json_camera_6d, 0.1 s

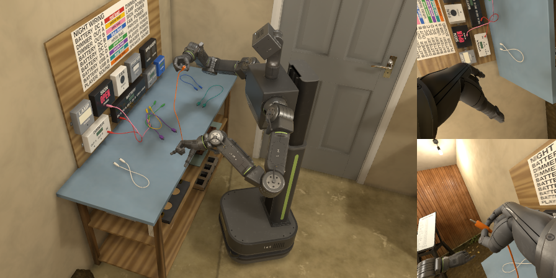R -120 -316 1729, 17 83 -53, -90 -9 -43, 0, tips 15 30 90, 16 47 92, 5 37 53, -9 35 47, -18 35 43. L -130 87 1630, -63 77 -6, 65 50 -57, 61, tips 13 11 103, 13 -89 104, 5 -37 62, -9 -33 56, -18 -33 51. Base. Camera 2120, 3 -77 -64
{"right": {"position": [-0.120, -0.316, 1.729], "rotation": [0.401, -0.552, -0.731, -0.900, -0.090, -0.426], "gripper": 0.000, "thumb": [0.015, 0.030, 0.090], "index": [0.016, 0.047, 0.092], "middle": [0.005, 0.037, 0.053], "ring": [-0.009, 0.035, 0.047], "little": [-0.018, 0.035, 0.043]}, "left": {"position": [-0.130, 0.087, 1.630], "rotation": [0.413, 0.398, 0.819, 0.654, 0.496, -0.571], "gripper": 0.061, "thumb": [0.013, 0.011, 0.103], "index": [0.013, -0.089, 0.104], "middle": [0.005, -0.037, 0.062], "ring": [-0.009, -0.033, 0.056], "little": [-0.018, -0.033, 0.051]}, "base": [0.000, 0.000, 0.000]}

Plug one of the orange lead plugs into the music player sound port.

{"right": {"position": [-0.121, -0.317, 1.731], "rotation": [0.401, -0.553, -0.730, -0.900, -0.091, -0.426], "gripper": 0.000, "thumb": [0.018, 0.051, 0.075], "index": [0.021, 0.026, 0.074], "middle": [0.005, 0.037, 0.053], "ring": [-0.009, 0.036, 0.047], "little": [-0.018, 0.035, 0.043]}, "left": {"position": [-0.130, 0.086, 1.631], "rotation": [0.414, 0.398, 0.819, 0.654, 0.496, -0.571], "gripper": 0.061, "thumb": [0.013, 0.010, 0.103], "index": [0.013, -0.089, 0.104], "middle": [0.005, -0.036, 0.063], "ring": [-0.009, -0.033, 0.056], "little": [-0.018, -0.033, 0.051]}, "base": [-0.019, -0.056, -0.001]}
